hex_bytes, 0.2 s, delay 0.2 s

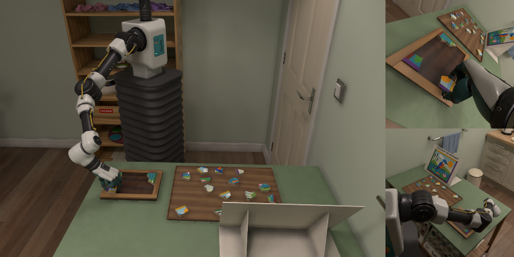R -367 863 1037, -4 100 0, 100 3 6, 23, tips 15 20 124, 15 73 125, 7 44 66, -10 41 59, -22 41 54. Base. Camera 898, 0 48 88, 100 1 0

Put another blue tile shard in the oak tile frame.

800800800800800800B0D8017CD8017FF83B802800800800800800800800800800800800800
